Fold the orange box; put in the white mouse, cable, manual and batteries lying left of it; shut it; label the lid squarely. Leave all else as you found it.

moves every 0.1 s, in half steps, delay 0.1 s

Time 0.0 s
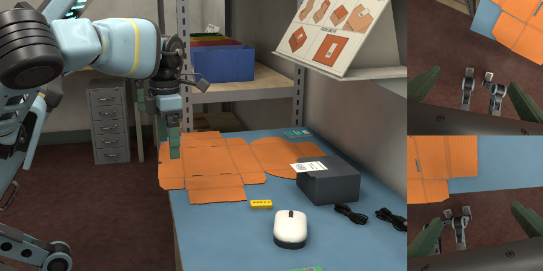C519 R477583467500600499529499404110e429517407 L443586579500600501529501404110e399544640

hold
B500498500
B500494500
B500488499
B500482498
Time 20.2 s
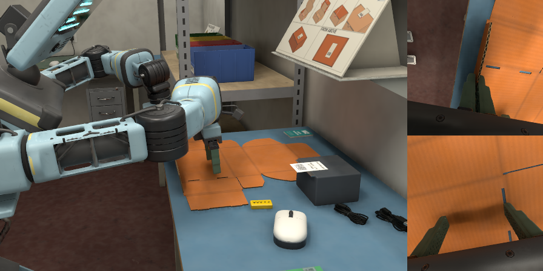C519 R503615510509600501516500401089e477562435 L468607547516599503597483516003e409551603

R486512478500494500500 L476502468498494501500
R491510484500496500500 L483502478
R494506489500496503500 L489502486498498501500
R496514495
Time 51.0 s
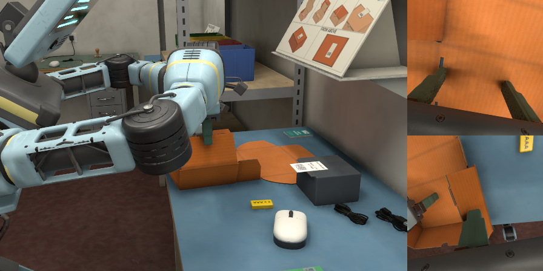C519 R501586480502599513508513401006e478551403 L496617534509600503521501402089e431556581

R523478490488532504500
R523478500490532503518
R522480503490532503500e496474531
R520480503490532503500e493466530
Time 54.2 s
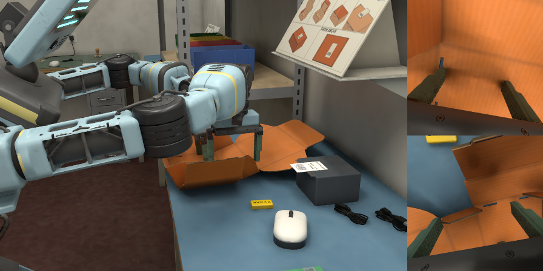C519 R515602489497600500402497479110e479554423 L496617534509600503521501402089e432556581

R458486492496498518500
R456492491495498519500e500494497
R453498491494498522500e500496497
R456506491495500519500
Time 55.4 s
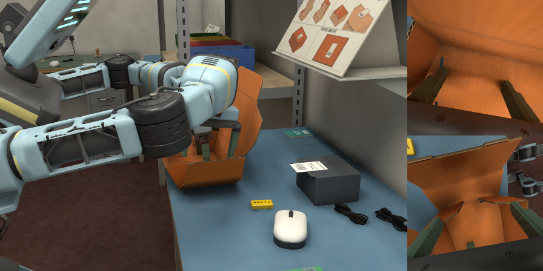C519 R500597486482598497404482480108e479552419 L495615534508600502521500402072e431554581

L499398498499500498479
L493404508
L484414522500500497480
L470430546501500494500
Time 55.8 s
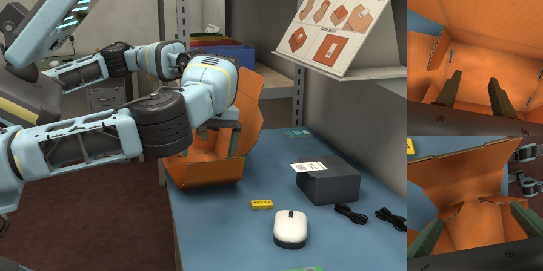C519 R500597486482598497404482480108e479552419 L494594535509600502521500402037e428544582

L457450563502500493489
L453472576501500494500e437490566
L452488582e436500564
L455500587497500500500e430508563
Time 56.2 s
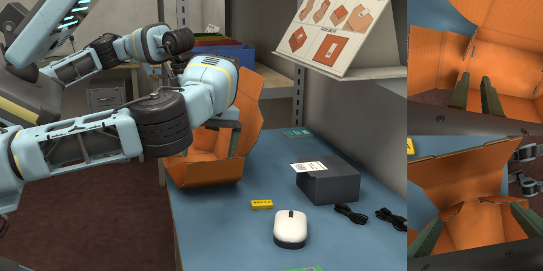C519 R500597486482598497404482480108e479552419 L485584549514599502521499402019e415542595

L458510587497500500497
L458514587497500500500
L458514587497500500500
L458514590496500501500
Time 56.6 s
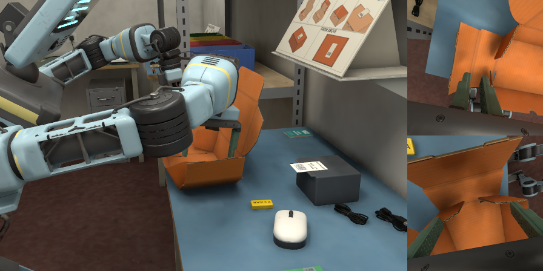C519 R500597486482598497404482480108e479552419 L475586568515599500521497402016e400546607

L462516582496500501500
L479530549497500500500
L495548514499500498497e484516509
L503556498498500501500e492516506
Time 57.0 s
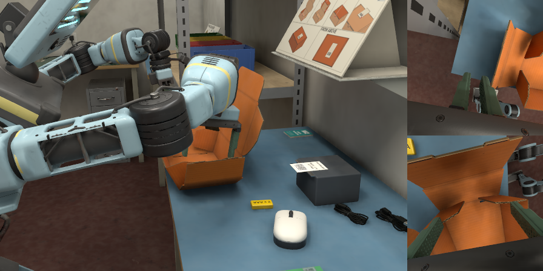C519 R499597486482598497404482480108e479552419 L468591581515599497520494402016e391551612

L505552494497500500510e498518504
L516530478494498489500e494514505
L529504463491498479511e497506502
L537488457491498479500e506500498
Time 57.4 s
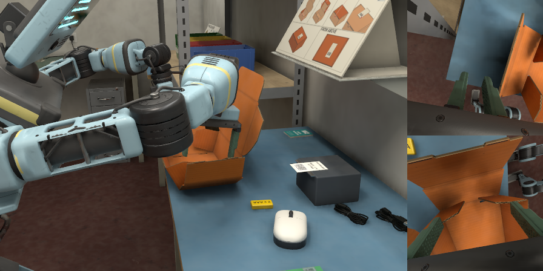C519 R500597486482598497404482480108e479552419 L471599578520598494521490403029e390554613

R497514500498496504500 L544482459492498483507
R494514502500488500500 L547480459491498484500
R489516506500478497500 L544482456489496483513
R480518503498480504500 L538492451487494480500
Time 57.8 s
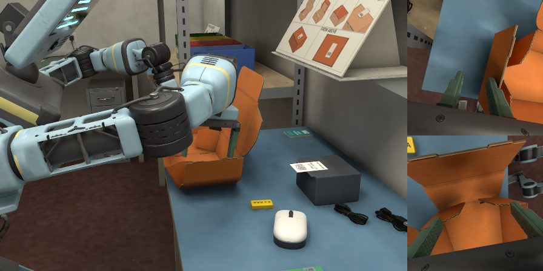C519 R499597487484599496405484475108e479552419 L480595569533594488520481404043e395553611

R472520499496486511500 L530500447485494474513
R479522496498492504500 L522512456481492472500
R489522498502496493500 L513522468481492472500
R497522500506500488500 L507518482487496483500
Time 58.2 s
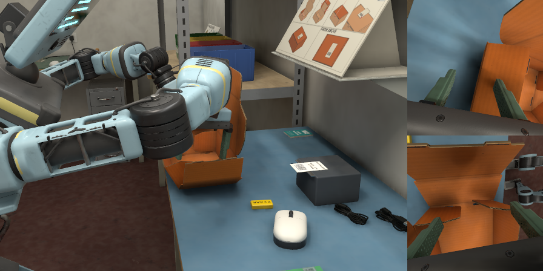C519 R495599486486599495407485467108e479552417 L485596558551583480520465408062e393558612

R500520500506500488490
R504518499502498493500 L502504499500500500500
R508516501500496500487
R510516507498504501500 L500504500
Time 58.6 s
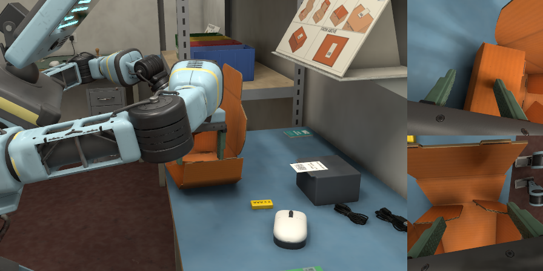C519 R495600487494600498406494466092e479553414 L486597557556580477519461410062e392559613

R510516510500514500492
R510518510499522498500
R508518511500524497490
R510520507501516494500
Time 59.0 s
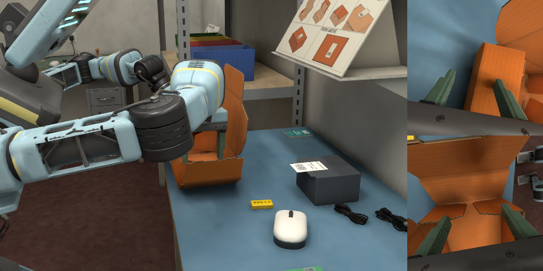C519 R497600489496600499403496476074e479552416 L485597557556580477519461410062e392559613

R511518502501504492497
hold
R506518498499500498497
R504518499498500501500
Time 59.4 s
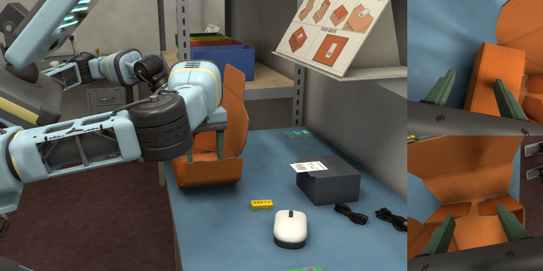C519 R498601489501600501402501480064e479552415 L485597557556580477519461410062e392559613

hold
R502516499
hold
hold
L516506488496502495497
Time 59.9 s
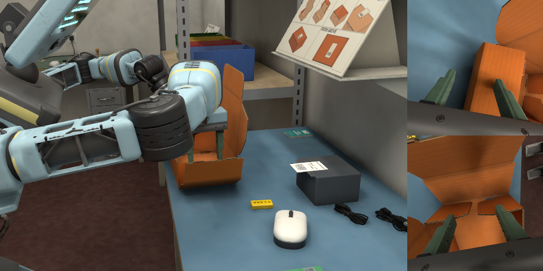C519 R498601489502600501402502480064e479552415 L485597557556580477519461410062e392559613

L529508473492502489500e514502495
L535512466492500489497
L531512464495500494500
L522518463503498498500
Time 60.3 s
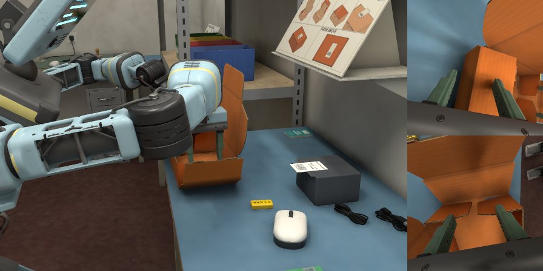C519 R498601489502600501402502480064e479552415 L491598550561574472515455412058e396560611

L516518465512498499494
L507526477522500503500
L504528489529500505495
L503528498535500506500
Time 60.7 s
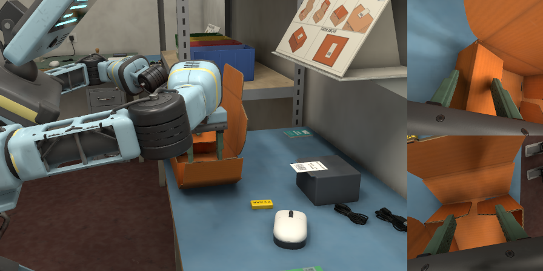C519 R498601489502600501402502480064e479552415 L492603545560578483516468407047e404559607

L502524503535498506497
L501524504535498506500
L501526504535500506500e537482472
L502530506533500507500e539484468
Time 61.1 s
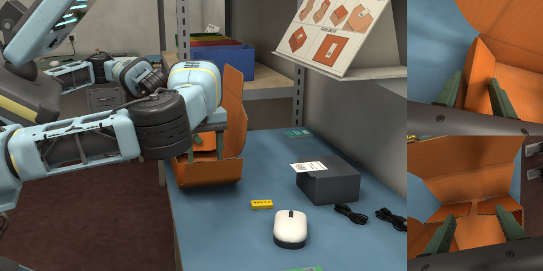C519 R498601489502600501402502480064e479552415 L492608545557582504517493402044e412556601

L502530506533500507497
L502520506521500504500
L501512504508500501484
L500506510498498501500
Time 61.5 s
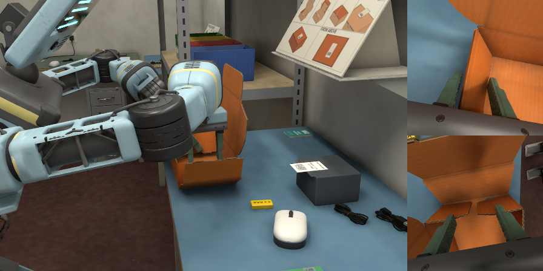C519 R498601489501600501402502480063e479552415 L492611546554582517517509402031e416554597

L500504507493500500490
L502504509494500499490
L500504507494500499490
L500504507494498499490
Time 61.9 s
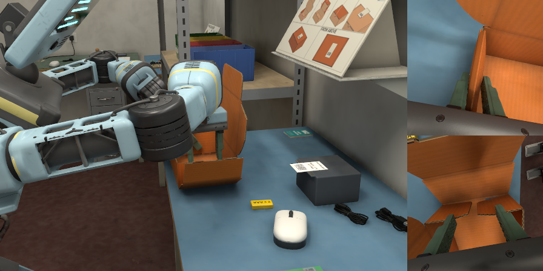C519 R498601489501600501402502480063e479552415 L492611547555583511516503401017e414556600

L500504507494498499492
L502504506497500500493
L502504506498500501494
L501502504500500500495
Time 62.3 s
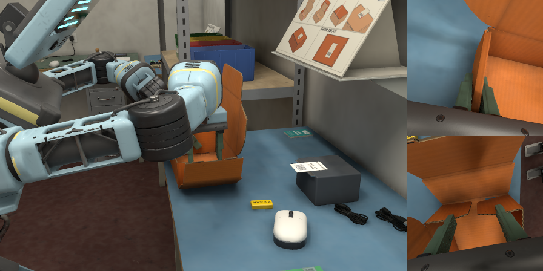C519 R498601489501600501402502480063e479552415 L492612548555583509517500401009e412556601

L502502503500500500495
L502502503498500501500
hold
hold
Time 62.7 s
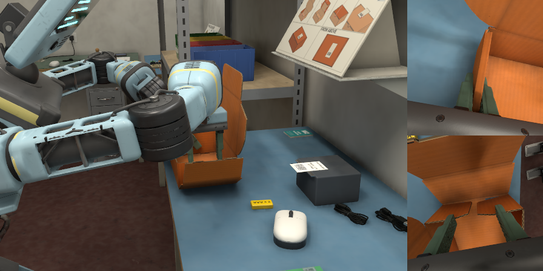C519 R498601489501600501402502480063e479552415 L492612548555583510517501401008e413556601

hold
hold
L502510503497500500508
L502518503
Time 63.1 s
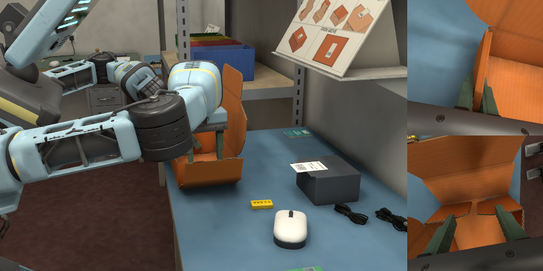C519 R498601489501600501402502480063e479552415 L492612548555583511517501401009e413556601

L502528503
L502536503498500501508
L502542503
L502544503
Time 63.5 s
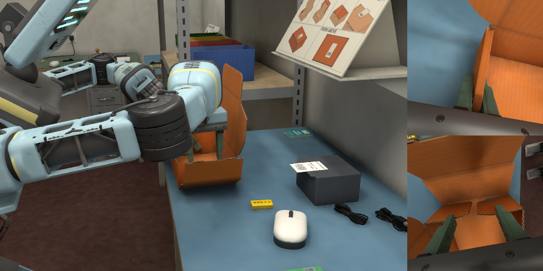C519 R498601489502600501402502480064e479552415 L492613548556582511518501402009e413557601

L502542503
L502538503497502500508
hold
L504536502499500498510
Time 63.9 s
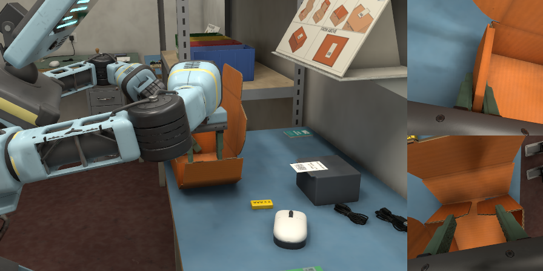C519 R498601489501600501402502480063e479552415 L491614548554584510517500402010e413558601

L505534504499500496506
hold
hold
hold
hold
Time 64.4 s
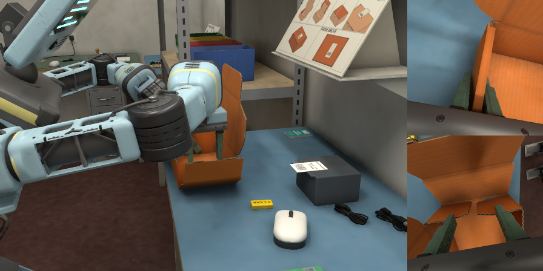C519 R498601489501600501402501480063e479552415 L491614548553584509517500402016e413558601

R506480495500500493500 L506524505
R507446492500498487495 L506516505
R504440492502486486500 L506514505
R500462490501472492494
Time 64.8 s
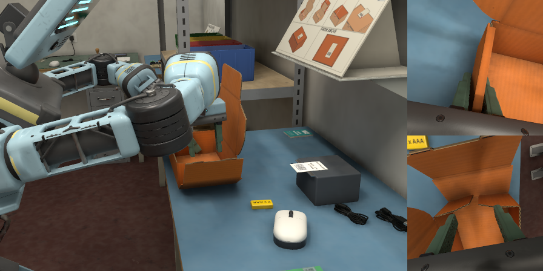C519 R498592488508600502403509476058e478548413 L491614548553584509517500402016e413558601

R500476487499464496500
R500478487499462496494e495484481
R499476488498464494500
R499476488498464494494
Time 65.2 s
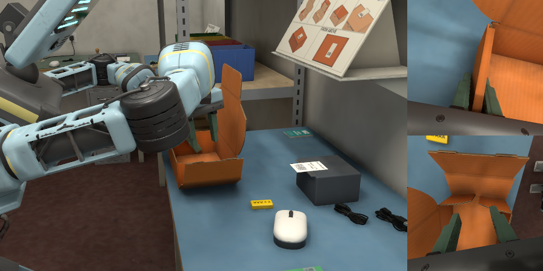C519 R498586485512599505414513451047e477545409 L491614548554584509517500402016e413558601

R500480487499464496500
R502484486499464496496
R504490479498464497500
R508496471496464498496
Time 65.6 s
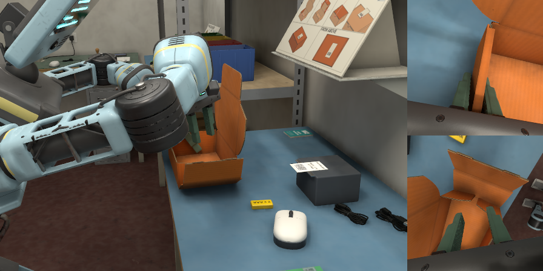C519 R498583481513599507431515429037e476544404 L491614548554584509517500402016e413558601

R512502466496464498500
R514508462495464496496
R514510462495464496500
R514510462493464498497
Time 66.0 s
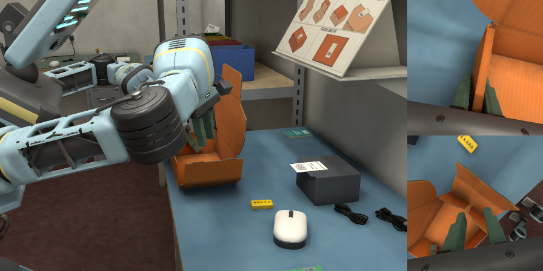C519 R500583473514599508454514412029e476547397 L491614548554584509517500402016e413558601

R514510462493464498500
R514510462495464496496
R514510462495464496500
R515508463493464498496e490502467
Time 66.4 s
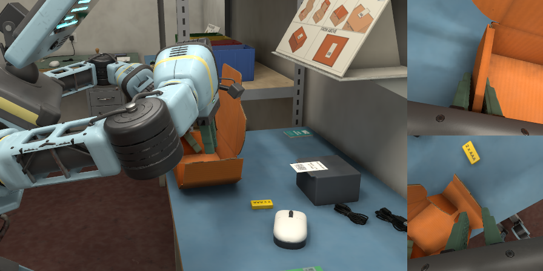C519 R502585464514599508480511403022e474549389 L491614548554584509517500402016e413558601

R515508463493464498500
R514508462496464498496
R515512461496464498500
R515512463495466496500
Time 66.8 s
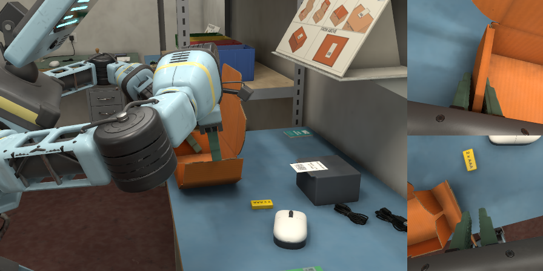C519 R505587456513599508507507401014e472551382 L491614548554584509517500402016e413557601

R508528481496478498500
R503548498500492500500
R504558505
R502552509503500500510
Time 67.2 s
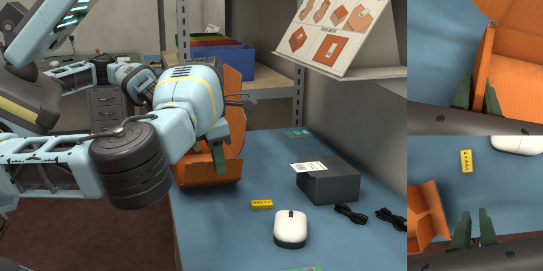C519 R506596453513599509517506402014e472555379 L491614548554584509517500402016e413557601

R498530524511502494500
R496506544517502487512
R494488552518502484500
R493482553515502486508e505490514
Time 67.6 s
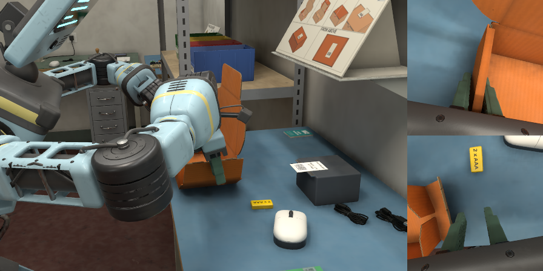C519 R505598461522596518517515402030e472558379 L492614548554584509517500402016e413557601

R491482554513502488500
R492484556516504485513
R492496556521504484500
R494506552525504483511
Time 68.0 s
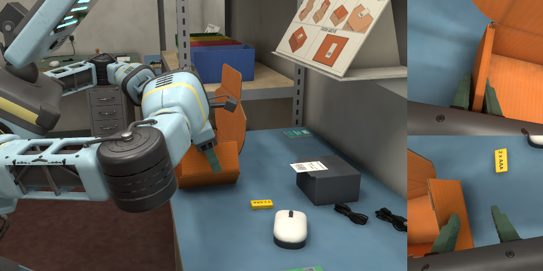C519 R503594472533590529516525404050e473557383 L492614548554584509517500402016e413557601

R496518544528506484500
R498524534526506485500
R499518518516504491500
hold
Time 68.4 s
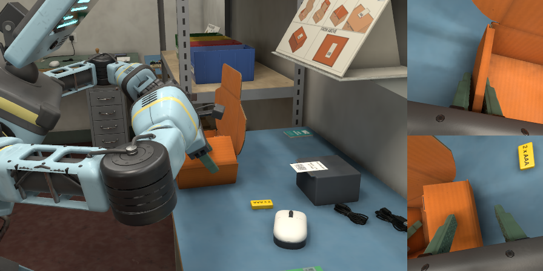C519 R502597479544579542515539409061e473563381 L492614548554584509517500402016e413557601

R503506500500500500500
hold
R502506503500500500497
R505510519504502499497
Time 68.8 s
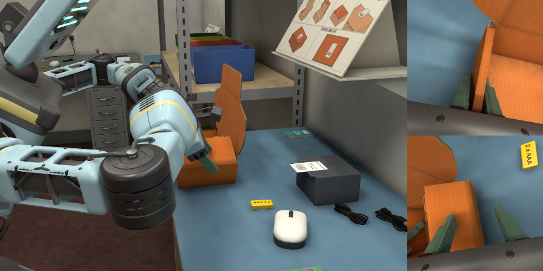C519 R502597480545579543515540410059e473563381 L492614548554584509517500402016e413557601

R505512536509504496500
R507514545510506493500
R505516546506506495500e514506542
R503518543498504497500
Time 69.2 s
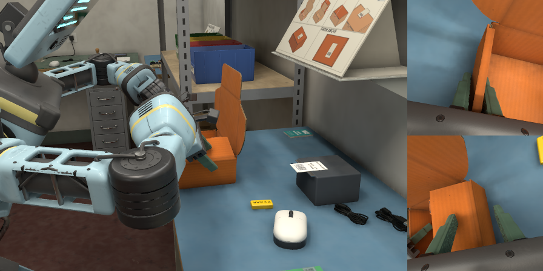C519 R502599489549574547515546412059e476565387 L492614548554584509517500402016e413558601

R501520537488502497493
R499526526478500497500
R503530510469500496495
R504528502465502494500
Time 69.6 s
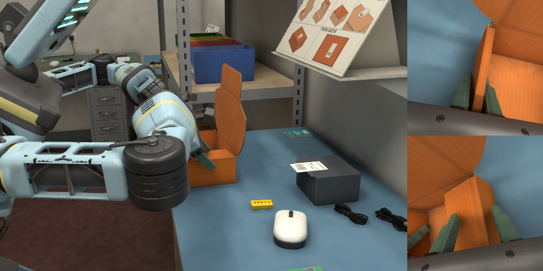C519 R502603494551578536515533407047e479563398 L492614548554584509517500402016e413558601

R504524499465502494497
R503526498464500495500
R505528496464500495500
R504532495465502494500
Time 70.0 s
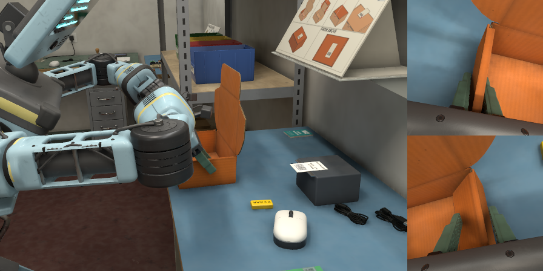C519 R502608493555582514516507402044e480560410 L492614548554584509517500402016e413557601

R504532495468502494497
R505522496478500497500
R503510498492500499484
R504504495501500502500
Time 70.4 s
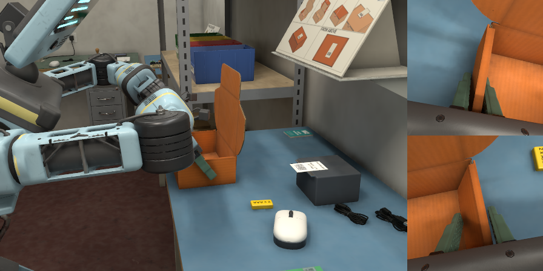C519 R502612492557582501515491402031e480559416 L492614548554584509517500402016e413557601

R502504493507500502490
R502506493507500502490
R504504495506502501490
R504506495504502502490
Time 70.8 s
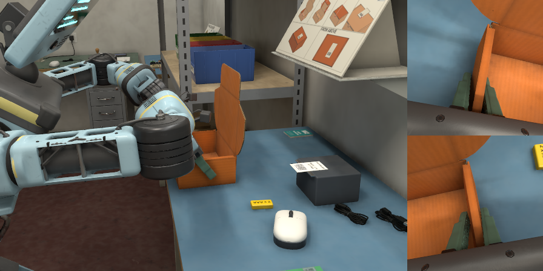C519 R502612491556582508516498401017e480560412 L492614548554584509517500402016e413558601

R502506496504502502492
R502506496501500502493
R503506498498500501494
R502506499498500501495
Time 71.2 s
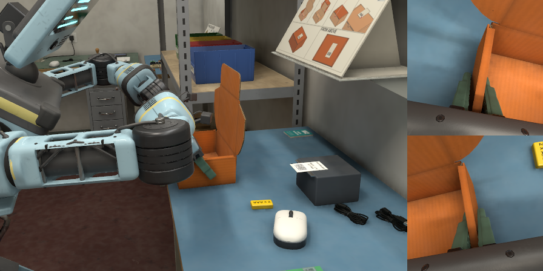C519 R502612490556582509516500401009e480561410 L492614548554584509517500402016e413558601

hold
hold
R503514500501500502508
R503524500
R503532500501500502508
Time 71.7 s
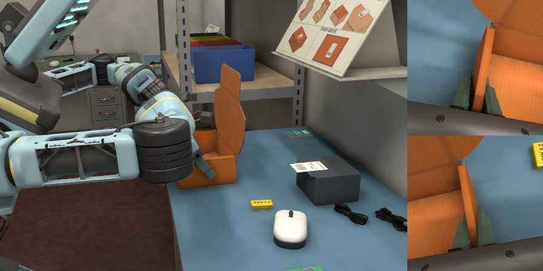C519 R502612490556582509516500401009e480561410 L492614548554584509517500402016e413558601

R503536500
R503536500
R503540500500500500508
R503540500
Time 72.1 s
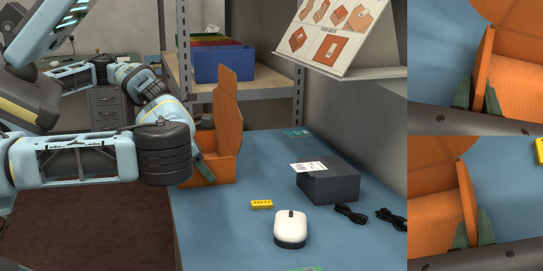C519 R502614490555583509516500401010e480562410 L492614548554584509517500402016e413558601

L504518502500500497510
hold
hold
hold
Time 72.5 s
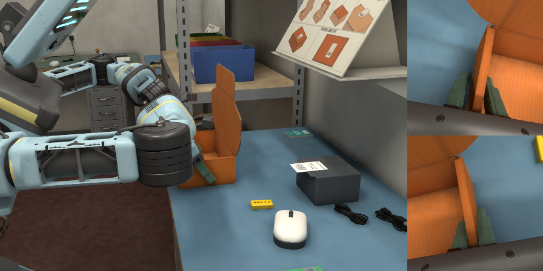C519 R502615490554584509515500401009e480562410 L491614548554584510517500402026e413558601

R506534501501500494516
hold
hold
hold
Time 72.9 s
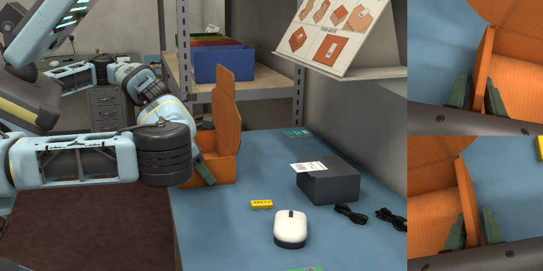C519 R502615490553585509515501401025e480562410 L491614548554584509517500402026e413558601

hold
hold
R504506499499500496500 L502500503500502500500
R502484499499500498474 L501484502500504503474
R501478502 L503480500498502501500
